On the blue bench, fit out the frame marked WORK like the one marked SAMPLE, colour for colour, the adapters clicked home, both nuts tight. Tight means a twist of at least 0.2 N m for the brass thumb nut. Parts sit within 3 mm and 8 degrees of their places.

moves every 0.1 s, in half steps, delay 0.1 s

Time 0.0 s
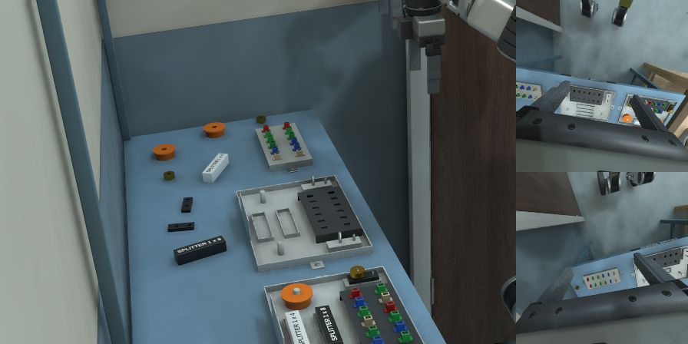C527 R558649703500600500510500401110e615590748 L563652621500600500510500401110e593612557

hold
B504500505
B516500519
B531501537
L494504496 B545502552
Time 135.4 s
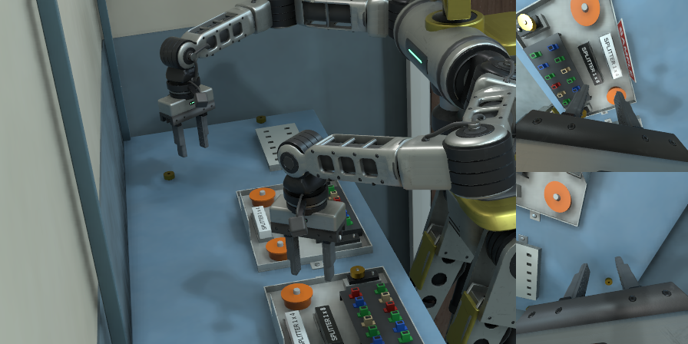C527 R445698665500600499421500439047e499638712 L504700541500600500409500541047e560631497

R424538593503576501500
R437562575501560502500
R457582551501530502500
R476582528
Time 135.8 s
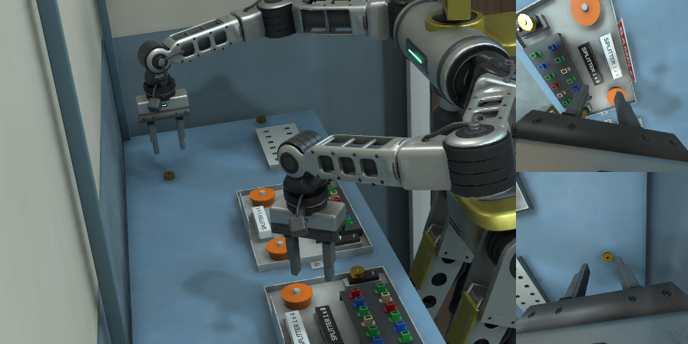C527 R430707683500600499401500483047e498642708 L504700541500600500409500541047e560631497

R489564510
R496540500
R499522498
hold
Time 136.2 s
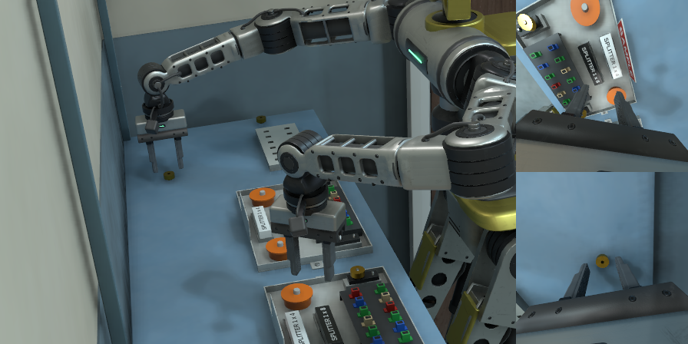C527 R428719685500600500401500484047e496649703 L504700541500600500409500541047e560631497

hold
hold
R499506498
R499514498
R499518498
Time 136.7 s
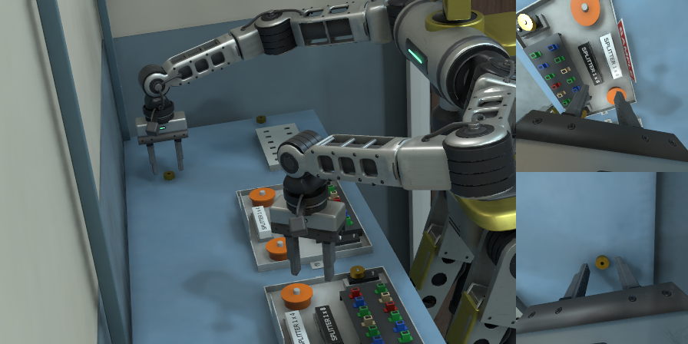C527 R428720685500600500401500484047e496650703 L504700541500600500409500541047e560631497

R499516498
R499510498
R500506500500500500471
hold
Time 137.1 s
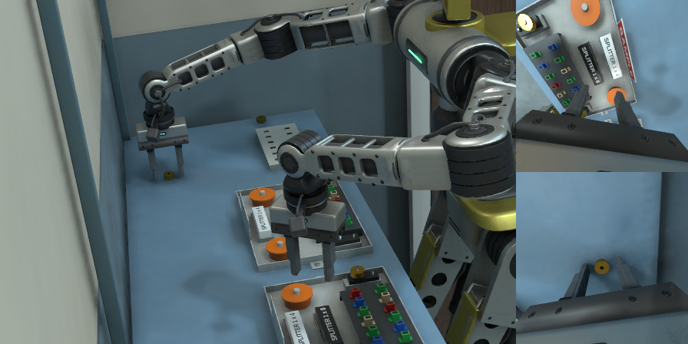C527 R428723685500600500401500483047e496651701 L504700541500600500409500541047e560631497

hold
hold
hold
R500490500500500500493
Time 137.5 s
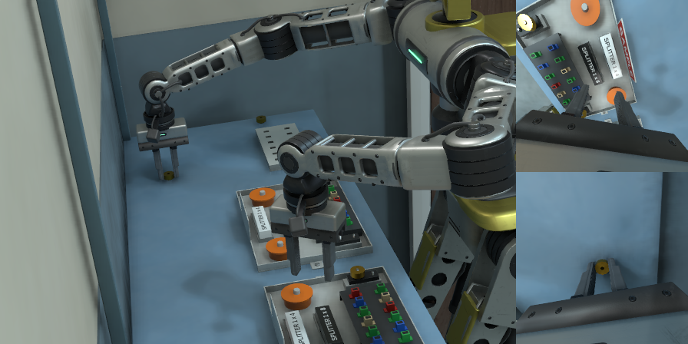C527 R428723685500600500401500483023e496652701 L504700541500600500409500541047e560631497

R501476497500500500504
R509454491
R521440480
R545438457
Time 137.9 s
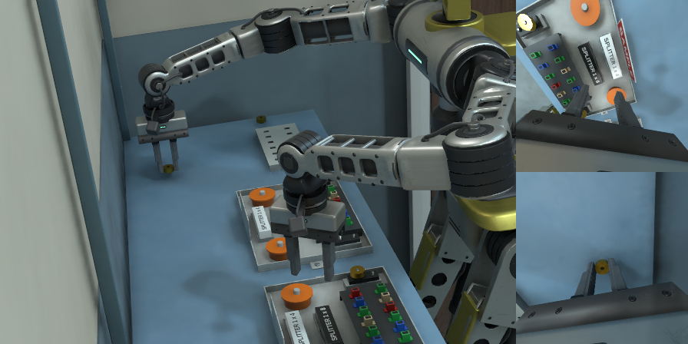C527 R429717684500600500401500483023e496649704 L504700541500600500409500541047e560631497

R567444434
R583458420
R587470415
R591480413
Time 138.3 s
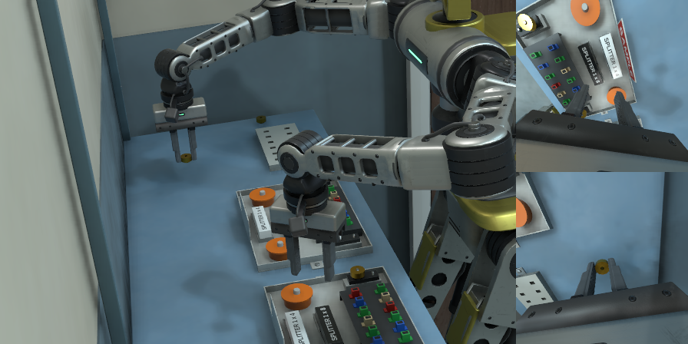C527 R443706670499600500401499483023e500642713 L504700541500600500409500541047e560631497

R592486413e497484499
R591490411
R591494409
R591498411
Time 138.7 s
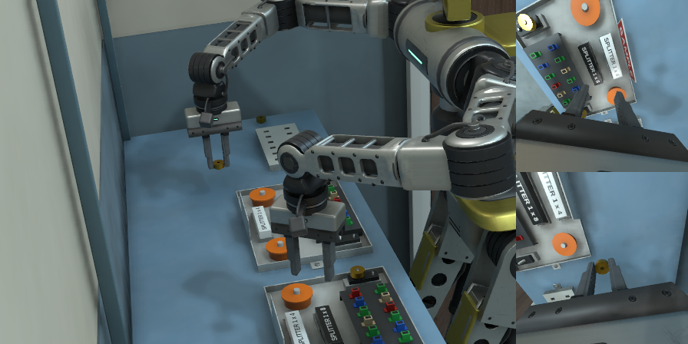C527 R463703651499600500401499484023e500639713 L504700541500600500409500541047e560632497

R591498411
R591500411
R591502411499502498500
R590502412
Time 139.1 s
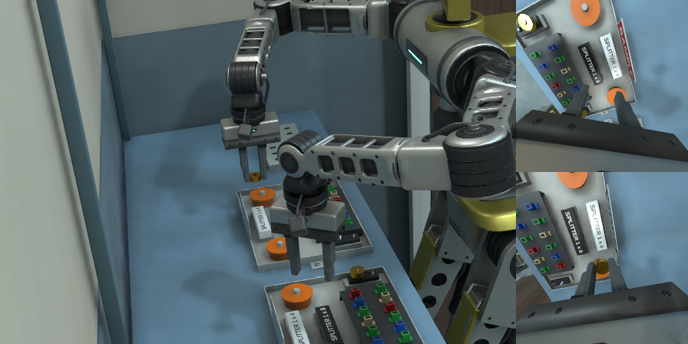C527 R482703632499600500401500484023e496640704 L504700541500600500409500541047e560632497

R590502412
R590504412
R590506412
R587510415
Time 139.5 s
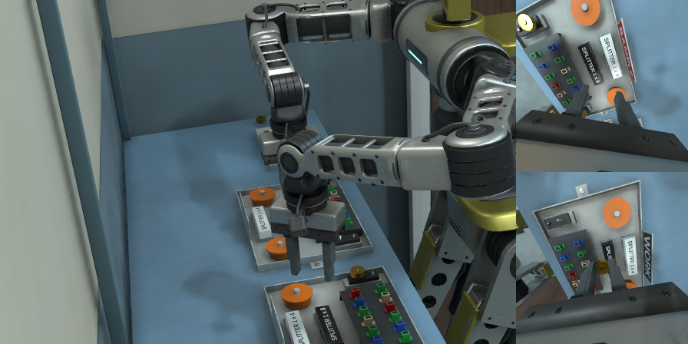C527 R501704614500600500401500484023e492641687 L504700541500600500409500541047e560632497

R583514420
R565520438e507508420
R545522457
R520524478
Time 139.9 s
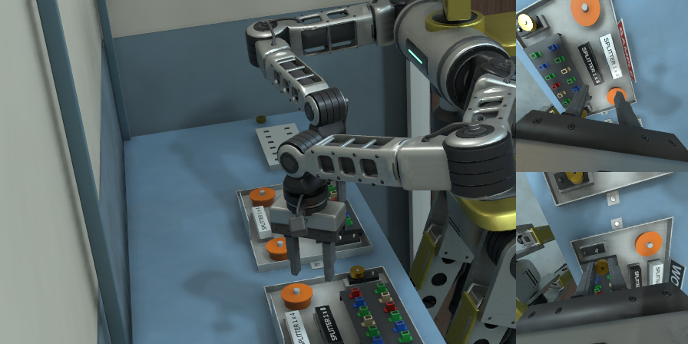C527 R517707599500600501401500484023e492643667 L504700541500600500409500541047e560631497

R507526492
R500520500
R498512501
R498506501
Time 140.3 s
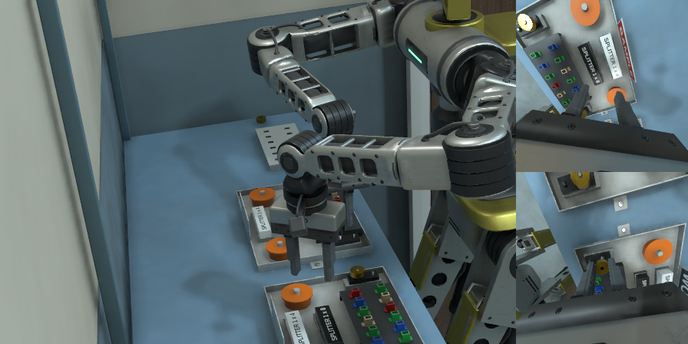C527 R519712597500600500401500484023e493646663 L504700541500600500409500541047e560631497

R500502500
hold
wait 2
R499502498
R500504496
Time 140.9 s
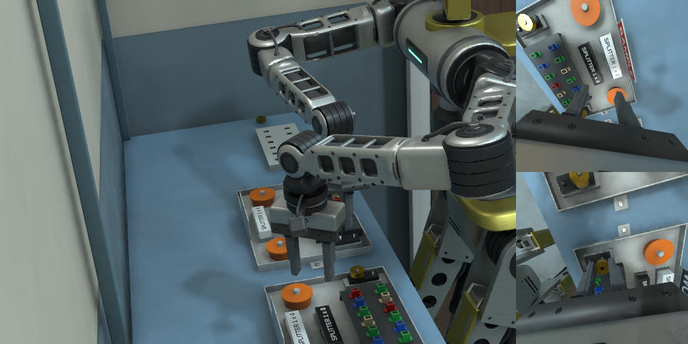C527 R519712597500600500401500484023e493646663 L504700541500600500409500541047e560631497

R501510497
R502512499
R500514500
R500514500
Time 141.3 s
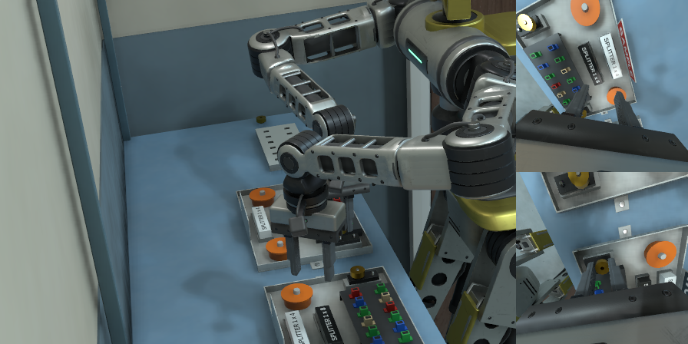C527 R519714596500600500401500484023e493647663 L504700541500600500409500541047e560631497

R500510500
R500506500
R500504500
hold
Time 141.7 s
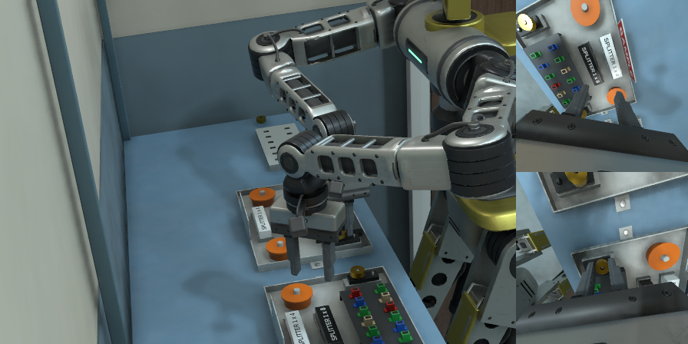C527 R519716596500600500401500484023e493648662 L504700541500600500409500541047e560631497

hold
R501500502500500500510
R501500502500500500509
R500498500
R499496498 L500500504
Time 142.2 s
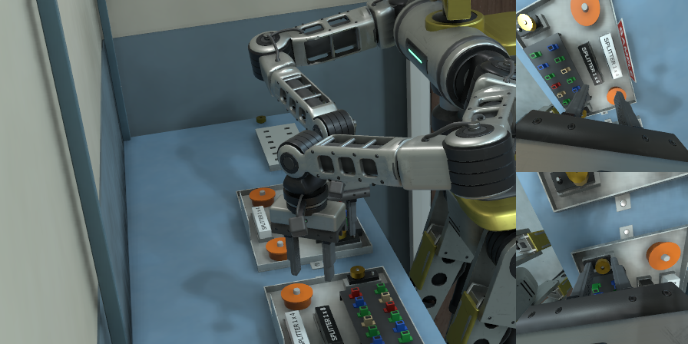C527 R519716596500600500401500484032e493649663 L504700541500600500409500541047e560631497

R500486500 L506502520500498500500
R498476505 L511504539500496500490
R491474536 L518506567500492500500
R484478569500500500515 L523506589500488500500
